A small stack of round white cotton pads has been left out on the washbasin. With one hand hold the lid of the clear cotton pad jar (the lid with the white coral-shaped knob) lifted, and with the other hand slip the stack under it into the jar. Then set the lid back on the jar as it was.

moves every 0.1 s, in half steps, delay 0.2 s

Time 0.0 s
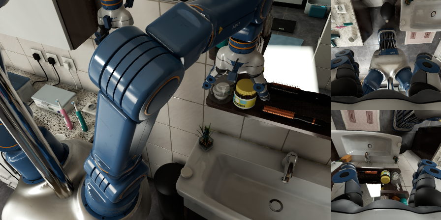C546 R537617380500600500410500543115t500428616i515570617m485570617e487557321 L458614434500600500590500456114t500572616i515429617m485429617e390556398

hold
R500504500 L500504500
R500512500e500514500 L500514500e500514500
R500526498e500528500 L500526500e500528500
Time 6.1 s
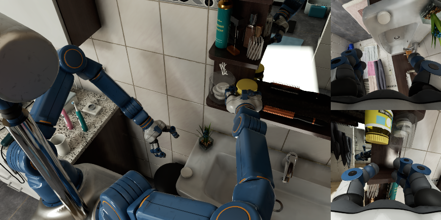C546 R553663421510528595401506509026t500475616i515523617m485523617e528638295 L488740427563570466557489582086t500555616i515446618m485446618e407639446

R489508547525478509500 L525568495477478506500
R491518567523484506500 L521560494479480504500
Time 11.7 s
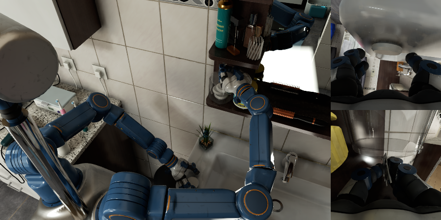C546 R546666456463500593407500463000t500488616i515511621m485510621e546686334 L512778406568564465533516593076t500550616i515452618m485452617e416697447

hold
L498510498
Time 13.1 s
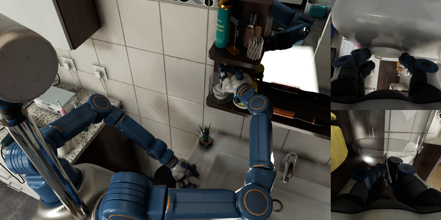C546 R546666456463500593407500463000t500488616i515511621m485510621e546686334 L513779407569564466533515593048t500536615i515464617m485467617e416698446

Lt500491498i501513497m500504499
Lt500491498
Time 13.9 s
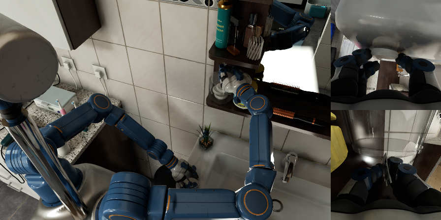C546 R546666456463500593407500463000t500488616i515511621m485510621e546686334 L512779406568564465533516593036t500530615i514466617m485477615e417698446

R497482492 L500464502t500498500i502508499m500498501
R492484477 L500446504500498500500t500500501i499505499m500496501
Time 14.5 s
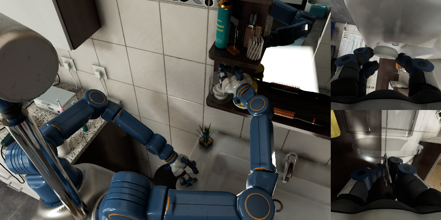C546 R545663452463500593407500463000t500488616i515511621m485510621e546684329 L513768407569564466531516594036t500531616i516469617m485474616e412695449

R484492440 L509404527499480490500m500498500
R489478449 L509404525499478490500i499501500
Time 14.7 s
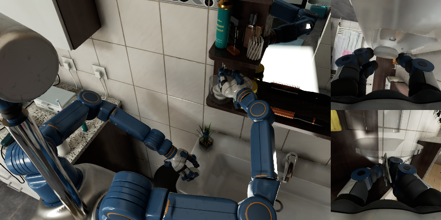C546 R544663445463500593407500463000t500488616i515511621m485510621e545684322 L513759410573562471525515596038t500531616i516469617m485472617e406697450

R492462459 L509404525499478490500
R494450477 L508404523499478488500t500498500i499502500m500501500
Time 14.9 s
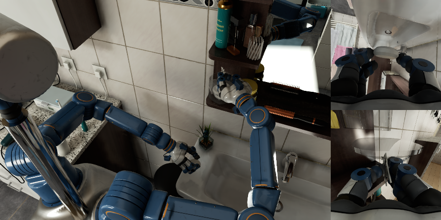C546 R542662438463500593407500463000t500488616i515511621m485510621e544684316 L514748413578559477518514597039t500532616i516469617m485472617e402698451

R497442492 L506404521499478488500t500496499i500504499m500503499
R498438500 L504404521499478490500t500495499i500505499
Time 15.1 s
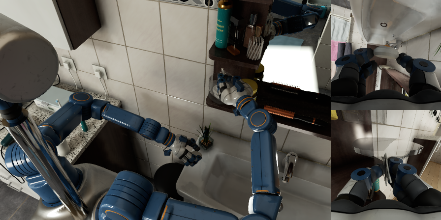C546 R541658433463500593407500463000t500488616i515511621m485510621e543682312 L515737416581556484510514598039t500532615i515469617m485471617e399699451

R500440502 L504402519499478490500t500496499
R500450500 L503402514499478488500t500499500i499503499m500500501
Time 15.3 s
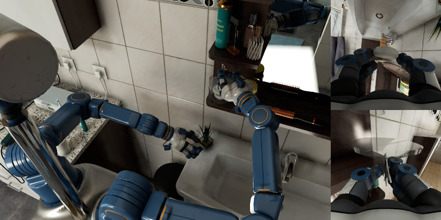C546 R541652432463500593407500463000t500488616i515511621m485510621e544678311 L516726418585552491502514599039t500532616i515469617m485472617e398699452

R500464498 L503402514501476488500m500499501
R500480498 L504402517501476490500
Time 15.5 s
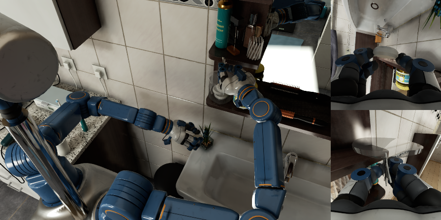C546 R541645433463500593407500463000t500488616i515511621m485510621e544673312 L516715421587549498494515599037t500531615i516469617m485473616e398697452

L504402517499478490500m500499500
L504402517499478488500i499502500
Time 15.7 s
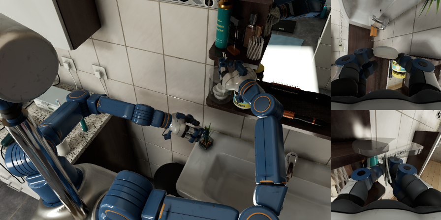C546 R541641433463500593407500463000t500488616i515511621m485510621e544670313 L516704422589545506486515598037t500531616i515469617m485473617e400695452

L504404517499478488500t500499500m500499500
L508410521501480490500t500500499i499501500m500499500e537474494
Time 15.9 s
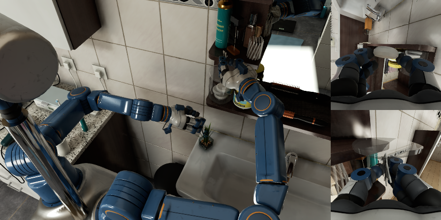C546 R541640433463500593407500463000t500488616i515511621m485510621e544670313 L517693424590541514478516596038t500531616i515469617m485472617e403691453

L513422526501484494500t500501500e535490492
L519446526i500501499m500499500e525488495
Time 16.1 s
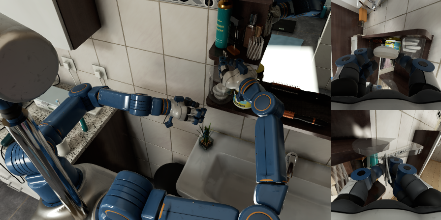C546 R541640433463500593407500463000t500488616i515511621m485510621e544670313 L517683426590537521471518594038t500531616i515469618m485472617e406687453

L520466524500498498500t500499500i500502499
L510484515t500497499i500503499m500501500
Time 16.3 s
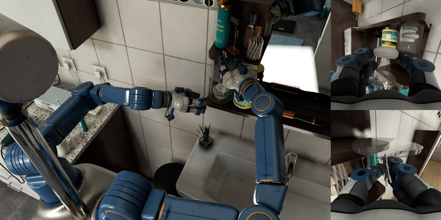C546 R541640433463500593407500463000t500488616i515511621m485510621e544670313 L519674429590535527465518592039t500532616i515469618m485471617e410686452

hold
hold
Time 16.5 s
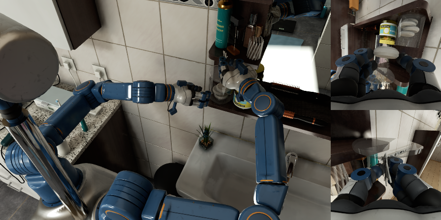C546 R541640433463500593407500463000t500488616i515511621m485510621e544670313 L521670432590535528464518592040t500533616i515469617m485471617e412684452

Li500503499
Lt500497499i500504499
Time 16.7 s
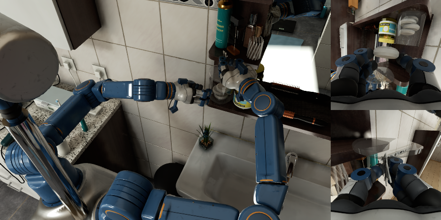C546 R541640433463500593407500463000t500488616i515511621m485510621e544670313 L522669433590534528464518592039t500532616i515469617m485472617e412683452

L507500509
L520500522
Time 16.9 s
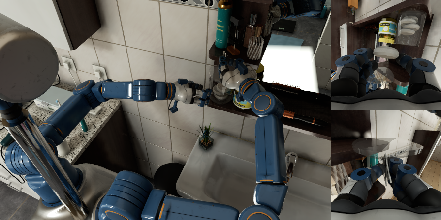C546 R541640433463500593407500463000t500488616i515511621m485510621e544670313 L522669433590534528464518592038t500532615i515469617m485472617e412683452

L534500538
L547502553
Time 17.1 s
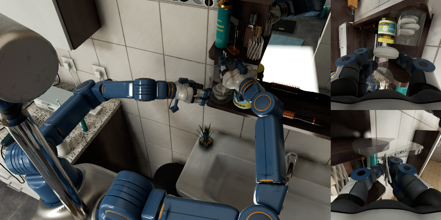C546 R541640433463500593407500463000t500488616i515511621m485510621e544670313 L523669434590534528464519592038t500531615i515469617m485472617e412683452

L552502560
L550500557t500498500i499503499
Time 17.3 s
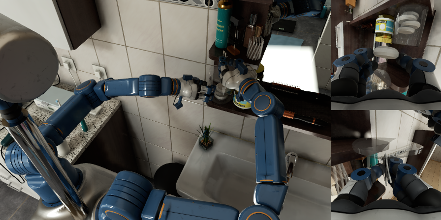C546 R541640433463500593407500463000t500488616i515511621m485510621e544670313 L527669439590534528464518592038t500531615i515469617m485472617e413683451

L543500555
L535500550
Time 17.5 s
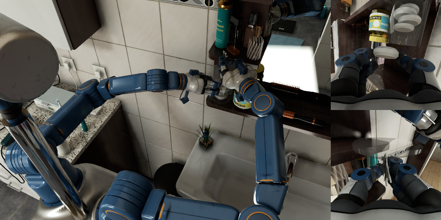C546 R541640433463500593407500463000t500488616i515511621m485510621e544670313 L533670446590535528464518592038t500531615i515469617m485472617e416682450

L530502545
L526504539
